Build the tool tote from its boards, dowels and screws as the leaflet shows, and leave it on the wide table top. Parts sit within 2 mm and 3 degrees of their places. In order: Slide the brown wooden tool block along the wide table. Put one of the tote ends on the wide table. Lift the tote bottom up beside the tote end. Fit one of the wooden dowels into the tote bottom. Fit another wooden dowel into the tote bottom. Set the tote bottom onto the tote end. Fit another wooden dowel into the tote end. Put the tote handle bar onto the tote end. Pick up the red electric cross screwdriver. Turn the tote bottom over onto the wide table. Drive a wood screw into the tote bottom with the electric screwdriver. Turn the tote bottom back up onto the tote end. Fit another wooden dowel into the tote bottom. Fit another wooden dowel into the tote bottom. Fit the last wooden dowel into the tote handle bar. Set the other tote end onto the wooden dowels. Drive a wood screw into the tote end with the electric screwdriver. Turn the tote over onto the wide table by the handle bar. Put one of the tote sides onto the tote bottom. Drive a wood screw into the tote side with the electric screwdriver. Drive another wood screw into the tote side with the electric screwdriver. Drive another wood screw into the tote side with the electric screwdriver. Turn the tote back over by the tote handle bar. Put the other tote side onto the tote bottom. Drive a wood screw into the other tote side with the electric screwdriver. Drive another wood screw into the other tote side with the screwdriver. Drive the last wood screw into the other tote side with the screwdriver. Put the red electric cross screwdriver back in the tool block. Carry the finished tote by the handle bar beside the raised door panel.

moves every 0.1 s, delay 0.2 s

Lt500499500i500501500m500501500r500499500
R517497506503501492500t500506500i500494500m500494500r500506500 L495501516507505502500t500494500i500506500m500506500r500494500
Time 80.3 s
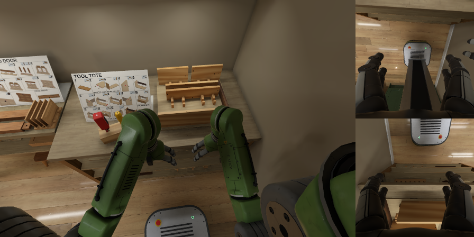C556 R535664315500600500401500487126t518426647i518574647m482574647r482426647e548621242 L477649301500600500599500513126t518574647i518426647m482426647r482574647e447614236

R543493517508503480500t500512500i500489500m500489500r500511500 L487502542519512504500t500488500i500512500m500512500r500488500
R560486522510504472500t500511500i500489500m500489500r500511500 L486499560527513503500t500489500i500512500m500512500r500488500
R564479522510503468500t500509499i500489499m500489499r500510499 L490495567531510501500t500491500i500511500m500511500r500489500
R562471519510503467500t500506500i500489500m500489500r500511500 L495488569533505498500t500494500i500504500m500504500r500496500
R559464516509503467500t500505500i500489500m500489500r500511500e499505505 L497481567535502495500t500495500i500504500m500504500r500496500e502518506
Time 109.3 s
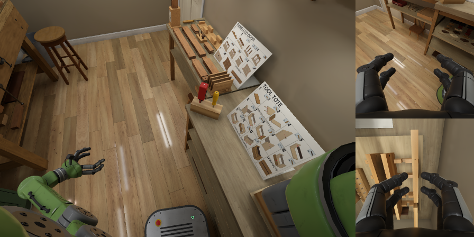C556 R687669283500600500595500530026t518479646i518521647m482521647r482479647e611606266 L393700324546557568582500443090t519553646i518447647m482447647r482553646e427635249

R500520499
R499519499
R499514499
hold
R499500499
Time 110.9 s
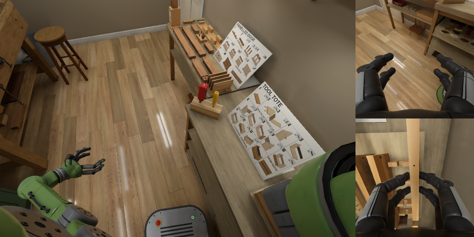C556 R687682283500600500595500530013t518485647i518514647m482514647r482485647e612609266 L393700324546557568582500443090t519553646i518447647m482447647r482553646e427635249

Rt500534477i500453462m500453462r500548461
Ri500453463m500453463r500547463
hold
Rt500532479
hold
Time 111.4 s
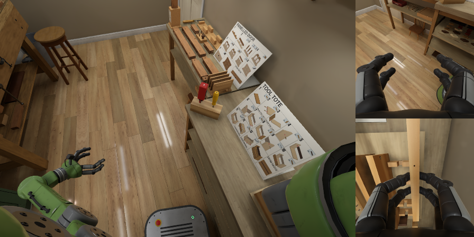C556 R687683283500600500595500530009t518488645i518513646m482513646r482488646e612609266 L393700324546557568582500443090t519553646i518447647m482447647r482553646e426635249

hold
hold
hold
R499497499
hold
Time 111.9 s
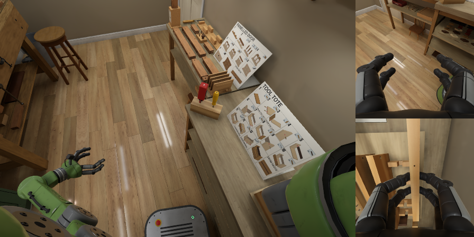C556 R687683283500600500595500530009t518488645i518513646m482513646r482488646e612609266 L393700324546557568582500443090t519553646i518447647m482447647r482553646e427635249

hold
hold
hold
hold
hold
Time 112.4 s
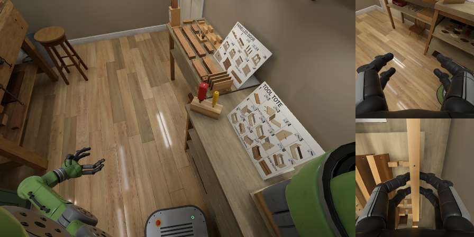C556 R687683283500600500595500530009t518488645i518513646m482513646r482488646e612609266 L393700324546557568582500443090t519553646i518447647m482447647r482553646e427635249

hold
hold
hold
hold
hold
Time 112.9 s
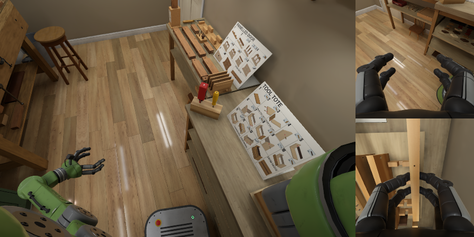C556 R687683283500600500595500530009t518488645i518513646m482513646r482488646e612609266 L393700324546557568582500443090t519553646i518447647m482447647r482553646e426635249

hold
hold
hold
hold
hold
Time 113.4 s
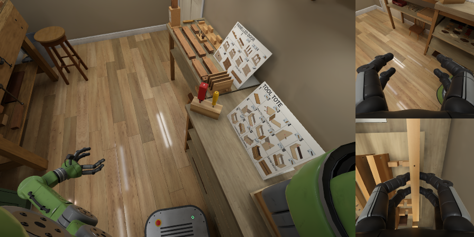C556 R687683283500600500595500530009t518488645i518513646m482513646r482488646e612609266 L393700324546557568582500443090t519553646i518447647m482447647r482553646e426635249

hold
hold
hold
hold
hold
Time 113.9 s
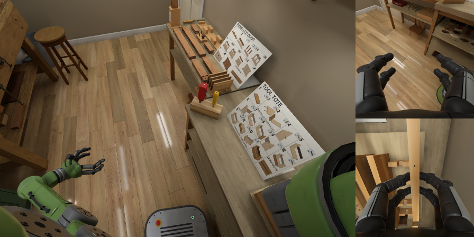C556 R687682283500600500595500530009t518488645i518513646m482513646r482488646e612609266 L393700324546557568582500443090t519553646i518447647m482447647r482553646e426635249

hold
hold
hold
hold
hold
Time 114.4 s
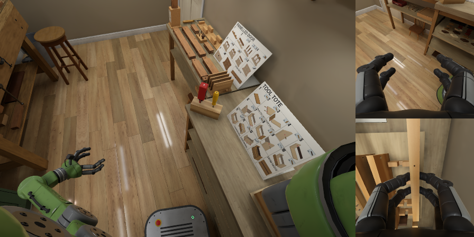C556 R687682283500600500595500530009t518488645i518513646m482513646r482488646e612609266 L393700324546557568582500443090t519553646i518447647m482447647r482553646e426635249

hold
hold
hold
hold
hold
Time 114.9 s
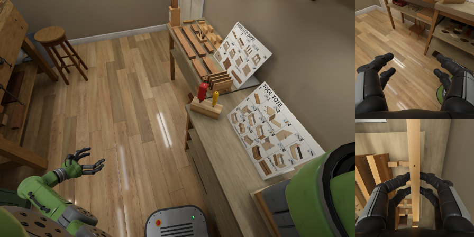C556 R687683283500600500595500530009t518488645i518513646m482513646r482488646e612609266 L393700324546557568582500443090t519553646i518447647m482447647r482553646e426635249

hold
hold
hold
hold
R499484500
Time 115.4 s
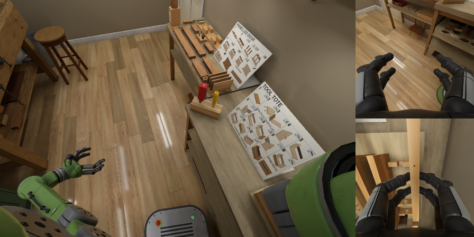C556 R687683283500600500595500530009t518488645i518513646m482513646r482488646e612609266 L393700324546557568582500443090t519553646i518447647m482447647r482553646e426635249

R498471501
R496468508498501497500
R492474519496502494500
R487481533493503491500
R483486544490504488500e475515527 Le500499500
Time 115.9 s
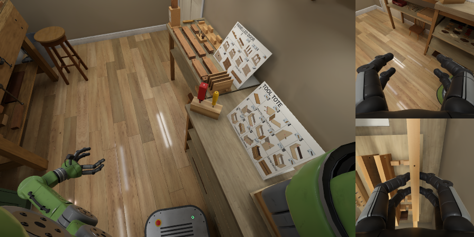C556 R686674285502600499596499529009t518488645i518513646m482513646r482488646e610609267 L393700324546557568582500443090t519553646i518447647m482447647r482553646e426635249

R481489549489504486500
R481489550490504485500
R482485548494503484500
R481480546497502483500
R479475543501502483500
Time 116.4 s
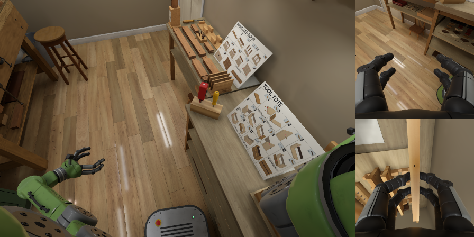C556 R679666306523596482595482525009t518488645i518513646m482513646r482488646e598614280 L393700324546557568582500443090t519553646i518447647m482447647r482553646e427634248

R478472544503501482500
R478472544503501482500
R479472544503501482500
R477472543503500482500
R473473541505499482500
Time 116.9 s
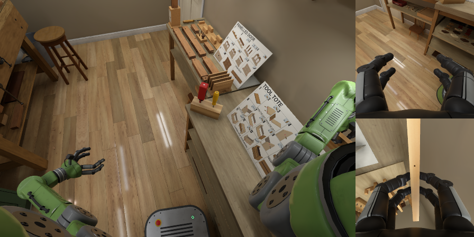C556 R670654331551584481585452521009t518488645i518513646m482512646r482488646e584618290 L393700324546557568582500443090t519553646i518447647m482447647r482553646e427634249

R468473537508498483500
R464473534510497485500
R462474532510496485500
R461474532510496485500
R461475532511497485500
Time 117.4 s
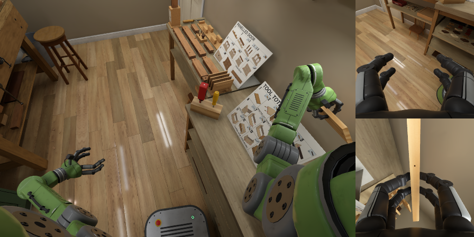C556 R656639353575566491566427515009t518488645i518513646m482512646r482488646e572620294 L393700323546557568582500443090t519553646i518447647m482447647r482553646e427634248

R460476532511496486500
R457480527511495486500
R453484522511493487500
R449490516512491489500
R446492511512490489500
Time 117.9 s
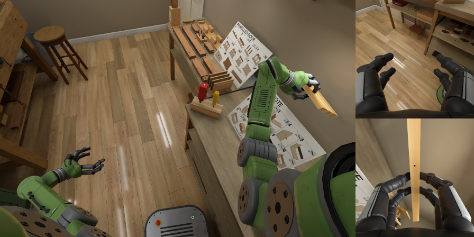C556 R635626371589544507544410503009t518488645i518513646m482512646r482488646e559624295 L393700323546557568582500443090t519553646i518447647m482447647r482553646e427634248

R445494509512490489500
R445495509512490490500
R448499506511490490500
R452505501510489490500
R459516489505488491500
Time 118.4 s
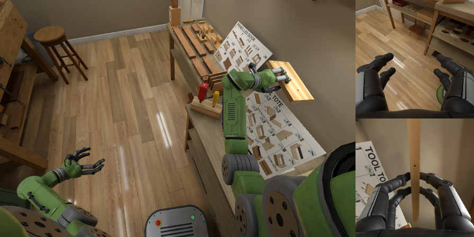C556 R607622379593522531527404489009t518488645i518513646m482512646r482488646e547632286 L393700324546557568582500443090t519553646i518447647m482447647r482553646e427634248

R466525477500487492500
R471532468497487493500
R474536464497487493500
R475538463497487493500
R475539464496487493500
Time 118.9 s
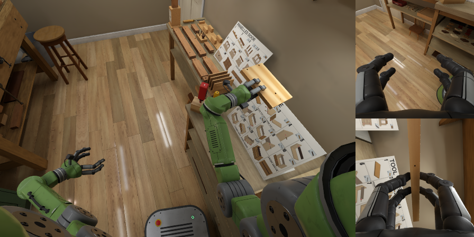C556 R584631373585507552516402487009t518488645i518513646m482513646r482488646e544640265 L393700323547557568582500443090t519553646i518447647m482447647r482553646e428634248

R474540464496487493500
R475539464497487493500
R475538464497486493500
R477536466497487494500
R487523478498493496500
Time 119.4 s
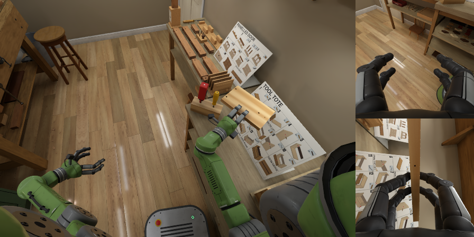C556 R569651355570502571506400496009t518488645i518513646m482513646r482488646e551642238 L393700324547557568582500443090t519553646i518447647m482447647r482553646e427634249

R497508491499498498500t500531480i500453462m500453462r500546465
R501501499
hold
hold
hold
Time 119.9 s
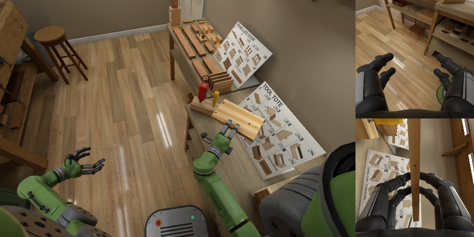C556 R562661346561500579500400500009t518488645i518513646m482512646r482488646e557641229 L393700324547557568582500443090t519553646i518447647m482447647r482553646e427634249

R502500498501500500500
hold
R502500499
hold
hold
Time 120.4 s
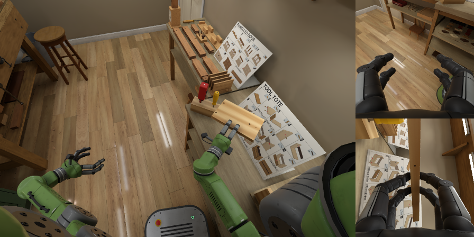C556 R563661346561500579500400500009t518488645i518513646m482512646r482488646e557641229 L393700324547557568582500443090t519553646i518447647m482447647r482553646e427634249

hold
B500502498
B500507491
B500514481
B499522470
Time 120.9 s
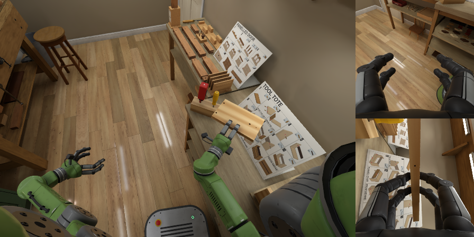C556 R563661346561500579501400500009t518488645i518513646m482512646r482488646e556641229 L393700324546557568582500443090t519553646i518447647m482447647r482553646e427634249

B499531459
B500538450
B500544442
B500549434
B501554428
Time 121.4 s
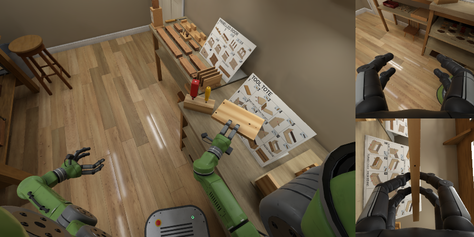C556 R562661346561500579501400500009t518488645i518513646m482512646r482488646e558641231 L393700324546557568582500443090t519553646i518447647m482447647r482553646e428634248

B502558423
B502560421
B501560419
B501560419
B502560420
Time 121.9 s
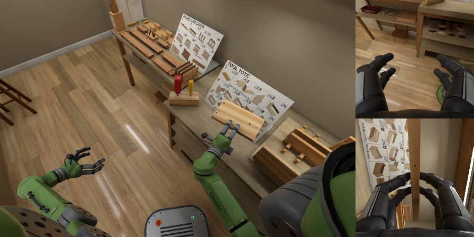C556 R563661346561500579500400500009t518488645i518513646m482512646r482488646e559641232 L393700324546557568582500443090t519553646i518447647m482447647r482553646e429634248

B502558423
B501554428
B500548435
B500543442
B500537450
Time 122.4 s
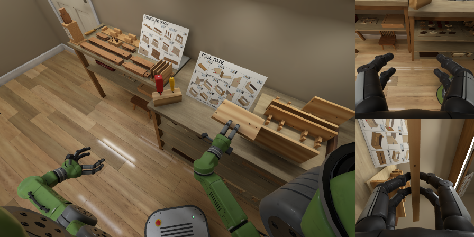C556 R563661346561500579500400500009t518488645i518513646m482512646r482488646e560641231 L394700324547557568582500443090t519553646i518447647m482447647r482553646e430634248

B500530460
B500522470
B500515480
hold
hold
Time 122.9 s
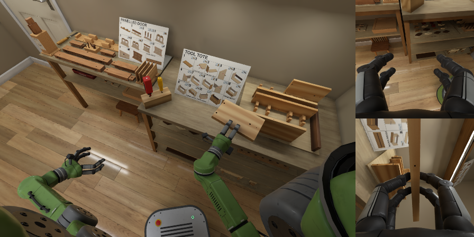C556 R563661346561500579500400500009t518488645i518513646m482512646r482488646e558641230 L394700324547557568582500443090t519553646i518447647m482447647r482553646e429634249

hold
hold
hold
hold
hold
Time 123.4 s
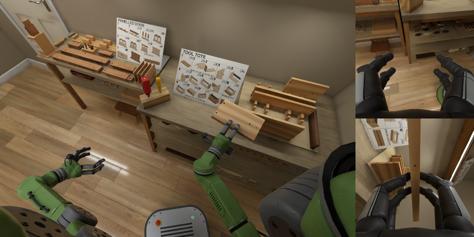C556 R562661346561500579501400500009t518488645i518513646m482512646r482488646e556641229 L393700324546557568582500443090t519553646i518447647m482447647r482553646e427634249

hold
hold
hold
R501501499 L501501499
R501506499e500507500 L501506499e500507500
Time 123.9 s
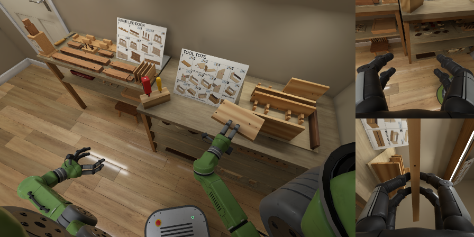C556 R563661346561500579500400500009t518488645i518513646m482512646r482488646e557641229 L393700324547557568582500443090t519553646i518447647m482447647r482553646e427634249

R500514499e500516500 L500514499e500516500
R500522499e500522500 L500522499e500522500
R500526499e500523501 L500527500e498523501
R501525499e500522501 L500525500e498522501
R501522499e500521500 L500521499e500521500
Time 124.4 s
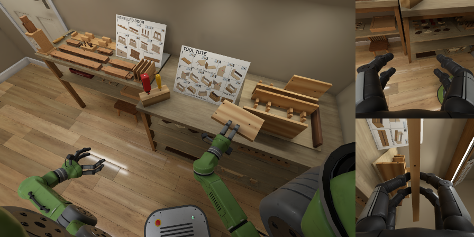C556 R563662346561500579500400500009t518488645i518513646m482512646r482488646e557640229 L393701324547557568582500443090t519553646i518447647m482447647r482553646e427633249

R501519499e500521500 L501519499e501521499
R501519499e500521500 L501519499e501521500
R500518499e500521500 L500518499e501521500
R500513499e501519499 L500513499e502519499
Re501511499
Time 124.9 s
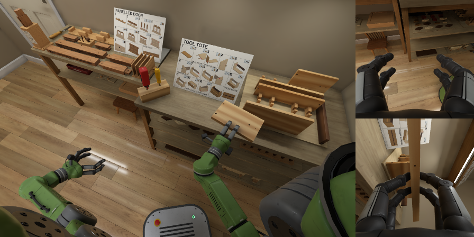C556 R563663346561500579500400500009t518488645i518513646m482512646r482488646e556640230 L393702324547557568582500443090t519553646i518447647m482447647r482553646e427634249

hold
hold
hold
hold
R486513509500496500500
R472526518500492500500
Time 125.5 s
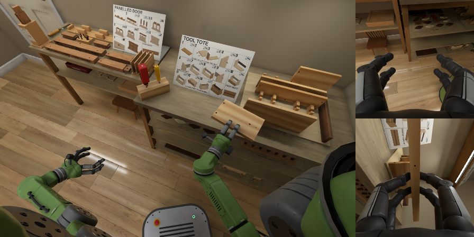C556 R563661346561500579500400500009t518488645i518513646m482512646r482488646e557641229 L393700324547557568582500443090t519553646i518447647m482447647r482553646e427635249

R466532522501490499500
R465532522501490500500
R465532522500490500500
R466531521500490500500
R470532518500491500500
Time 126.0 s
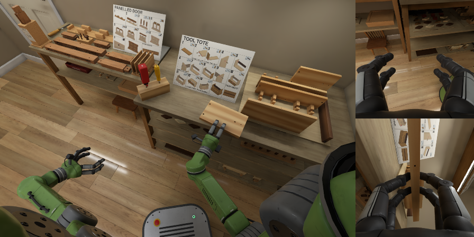C556 R549673355551499586500400499009t518488645i518513646m482512646r482488646e553644239 L393700324546557568582500443090t519553646i518447647m482447647r482553646e427635249

R476531514499493500500
R486528508499495500500
R495524502
R501517499
R501510499
